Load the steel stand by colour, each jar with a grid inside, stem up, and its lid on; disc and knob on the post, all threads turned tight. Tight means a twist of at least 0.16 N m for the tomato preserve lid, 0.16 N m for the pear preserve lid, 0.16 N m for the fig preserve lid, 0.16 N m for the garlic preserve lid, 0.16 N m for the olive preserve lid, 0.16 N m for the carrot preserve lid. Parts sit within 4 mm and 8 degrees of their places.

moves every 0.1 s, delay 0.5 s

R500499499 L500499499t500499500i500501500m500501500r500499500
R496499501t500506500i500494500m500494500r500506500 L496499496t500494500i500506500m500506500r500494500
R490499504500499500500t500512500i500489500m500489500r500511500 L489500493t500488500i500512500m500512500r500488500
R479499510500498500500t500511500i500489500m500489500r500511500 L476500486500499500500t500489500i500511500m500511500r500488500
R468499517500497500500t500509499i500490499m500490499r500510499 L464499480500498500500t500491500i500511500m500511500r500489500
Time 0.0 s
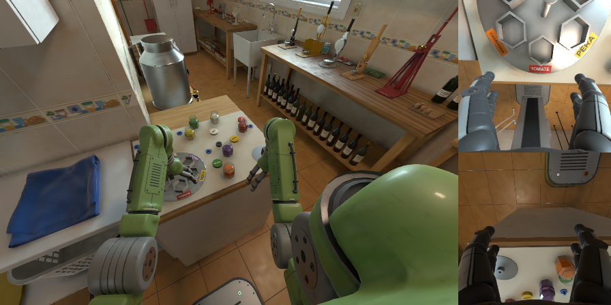C547 R539643354500600500411500455126t518426647i518574647m482574647r482426647e540608282 L448643346500600500589500545126t518574647i518426647m482426647r482574647e450596270

R458499523501495500500t500506500i500489500m500489500r500511500 L454499474500497500500t500494500i500511500m500511500r500489500
R451499527501494500500t500505500i500489500m500489500r500511500e484498533 L449500470500496500500t500495500i500511500m500511500r500489500
R449499528501494500500t500505500i500488500m500488500r500512500e481492531 L449501465500495500500t500495500i500511500m500511500r500489500e485512478
R452498527501494501500t500507500i500489500m500489500r500511500e480488530 L452502461500494500500t500493500i500511500m500511500r500489500
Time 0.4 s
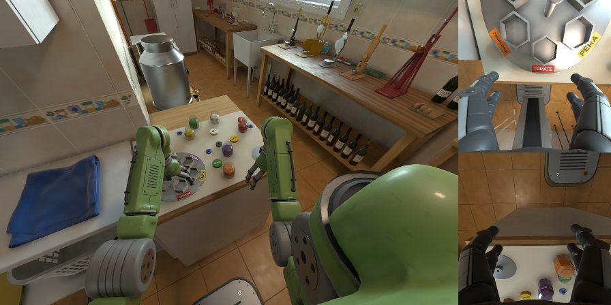C547 R536643356500600500411500454114t518435647i518565647m482565647r482435647e539608283 L445643344500600500589500545114t518565647i518435647m482435647r482565647e450596269

R460498522501494501500t500508500i500489500m500489500r500511500e483489524 L465505455499494500500t500492500i500511500m500511500r500489500
R470497516501495501500t500508500i500488500m500488500r500512500e486489518 L483507447499493501500t500491500i500511500m500511500r500488500
R481499510501496501500t500509500i500495500m500495500r500505500 L501511442499492501500t500491500i500512500m500512500r500488500
R488499506t500509500i500495500m500495500r500505500 L513513440499492501500t500491500i500512500m500512500r500488500
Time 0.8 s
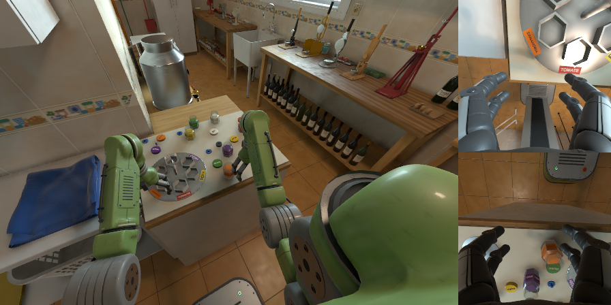C547 R519644366501600499415500448092t518444647i518552647m482552647r482448647e535608294 L427644333500600500587500549092t518556647i518448647m482448647r482551647e444597261

R494499503t500509500i500497500m500497500r500503500 L520514442499492500500t500492500i500505500m500505500r500495500
R497500501501499500500t500502499i500494499m500494499r500506499 L522514443499492500500t500490500i500505500m500505500r500495500
Rt500511498i500481496m500481496r500519496 L523514443499493500500t500492500i500501500m500501500r500499500
Rt500501500i500499500m500499500r500501500 L524515443498493499500t500493498i500513497m500513497r500487497
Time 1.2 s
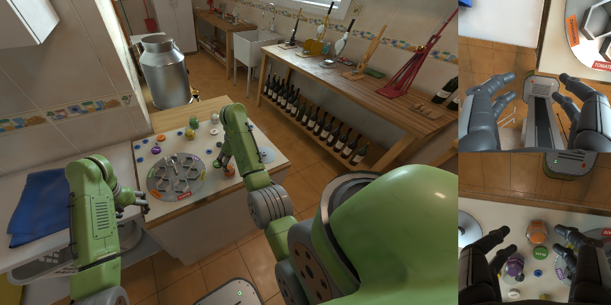C547 R504644374501600499419500442069t518453647i518538647m482538647r482462647e528603304 L415647314500600501582499557069t518546647i518461647m482461647r482538647e443602247

Rt500510499i500491498m500491498r500509498 L524514444498494499500t500497500i500502500m500502500r500499500
Rt500499501i500509502m500509502r500491502 L523514446499495500500t500496499i500505499m500505499r500495499
L520512454499496500500t500498501i500496501m500496501r500505501e517523459
Rt500496501 L515509464499497499500e513518469
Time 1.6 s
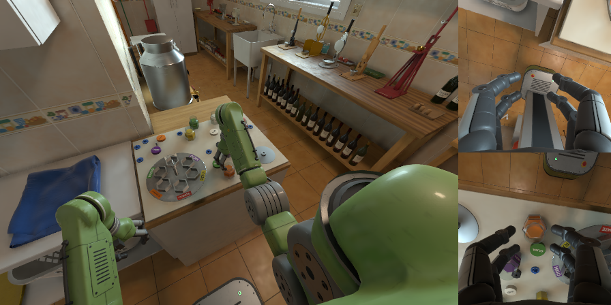C547 R501644376500600500420500440055t518462646i518533646m482533646r482467646e526603307 L422652291499600502575499566049t518535647i518470647m482470647r482530647e451610225

L511507475499498499500e509509479
L507504483499498500500i500498500m500498500e506503485
L504503490e502501492
Le500500498
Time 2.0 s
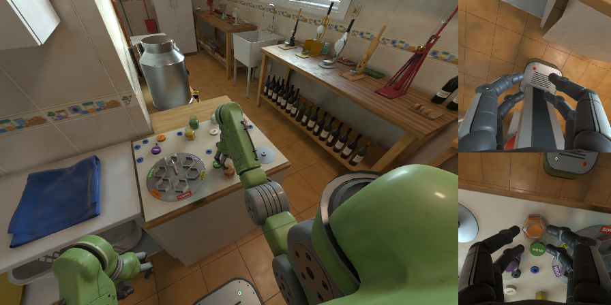C547 R501644377500600500420500440044t518468646i518529646m482529646r482471646e526603307 L431657269499600501570500572037t518529646i518476646m482476646r482524646e460615203

hold
L501500499
hold
hold
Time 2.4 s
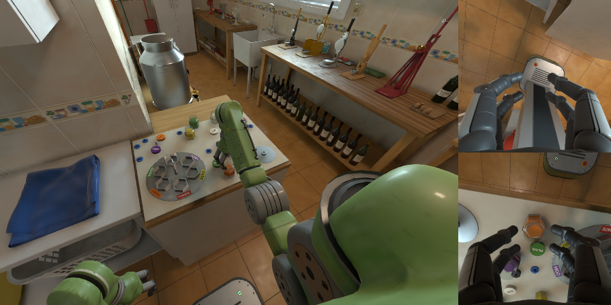C547 R501643377500600500420500440052t518465647i518534647m482534647r482466647e526602307 L435658260500600501567500574040t518528647i518472647m482472647r482528647e465619193

hold
R501499498 L501500498
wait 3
R500503500t500504500i500496500m500496500r500504500
R499508500t500505500i500495500m500495500r500505500
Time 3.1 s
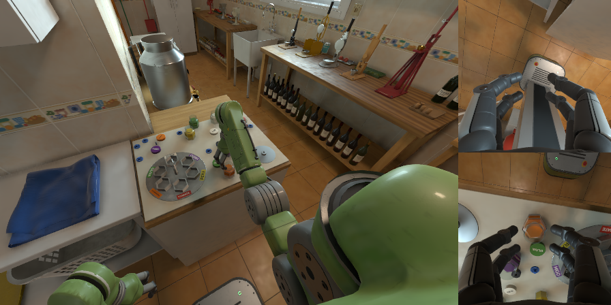C547 R501643377500600500420500440052t518465647i518534647m482534647r482466647e526602307 L436659260500600500567500574040t518528647i518472646m482472646r482528647e465619192

R499513500t500505500i500495500m500495500r500505500
R500516500t500505500i500494500m500494500r500506500
R501513500t500505500i500494500m500494500r500506500e501505498
R500508499t500505500i500494500m500494500r500506500
Rt500505500i500494500m500494500r500506500
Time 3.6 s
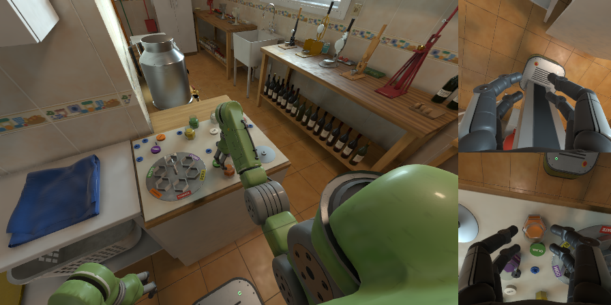C547 R501643377500600500420500440051t518466647i518534647m482534647r482466647e526602307 L436659260500600500567500574040t518528647i518472646m482472646r482528647e465619192

Rt500505500i500494500m500494500r500506500
Rt500505500i500494500m500494500r500506500
Rt500505500i500494500m500497500r500501500
Rt500509497i500486495m500486495r500515495
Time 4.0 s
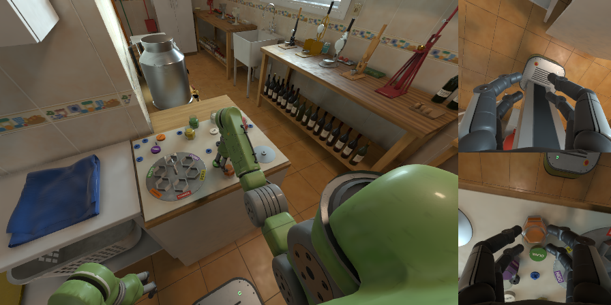C547 R501649377500600500420500440037t518473647i518527647m482527647r482473647e526606307 L436659260500600500567500574040t518528647i518472646m482472646r482528647e465619192

Rt500518492i500474487m500473487r500528487
Rt500518492i500474487m500473487r500529487
R498493498
R493487497i500476489m500476489r500527488
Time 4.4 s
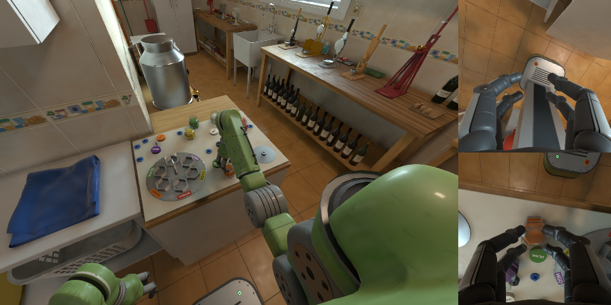C547 R501651377500600500420500440026t518479647i518521647m482521647r482478648e526606306 L436659260500600500567500574040t518528647i518472646m482472646r482528647e465619192

R480484495500499501500
R465483492500498500500
R452485489500497500500t499519492i500472487m500472487r500530486
R443487487500496500500t499521490i500469484m500469484r500533483
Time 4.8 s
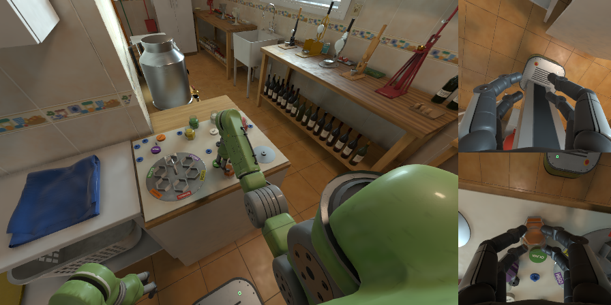C547 R501651377500600500420500440020t519481646i518518646m482518646r482480646e526606306 L436659260500600500567500574040t518528647i518472646m482472646r482528647e465619192

R440490486500494500500t499524488i500466481m500466481r500536480
R439491486500493501500m500466482
R440492486500492501500t499523489r500535481
R440492486500491501500
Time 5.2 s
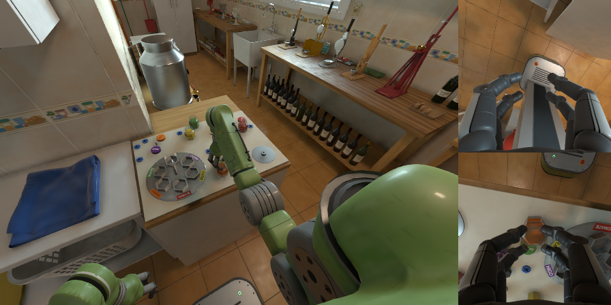C547 R490645375500600500421500439020t519481646i518518646m482518646r482480646e522603307 L436659260500600500567500574040t518528647i518472646m482472646r482528647e465619192

R440493486501490501500
R441494486501491501500
R445496487500492501500
R451498489500492501500
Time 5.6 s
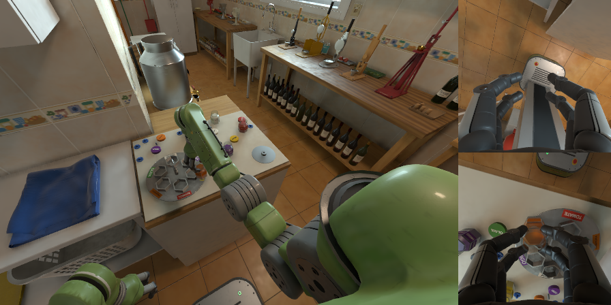C547 R466641369500600500427500432019t519482646i518518646m482518646r482481646e511600309 L436659260500600500567500574040t518528647i518472646m482472646r482528647e465619192

R463501492501494501500
R475503494501495502500
R487505497
R495506499500498501500
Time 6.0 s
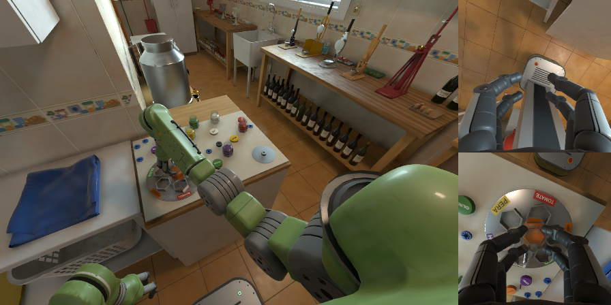C547 R441639364501600500436501423019t519482646i518518646m482518646r482481646e496595311 L436659259500600500567500574040t518528647i518472646m482472646r482528647e466619191

R501504500
hold
R502499500
hold
